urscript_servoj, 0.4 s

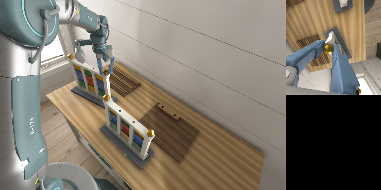R joints -28 28 91 0 61 -22, 540 270 1014, 1 0 -100, -77 64 -1, 26. Torso joints 144. Base. Camera 141 -202 1500, 60 32 -73, 56 -82 11
servoj([-0.4881, 0.4855, 1.5882, -0.0047, 1.0594, -0.3897])
rq_move(180)
set_torso([0.144])
set_base([0.000, 0.000, 0.0000])

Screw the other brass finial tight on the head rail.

servoj([-0.4873, 0.4998, 1.5630, -0.0027, 1.0676, 0.2746])
rq_move(255)
set_base([0.000, 0.000, -0.0001])
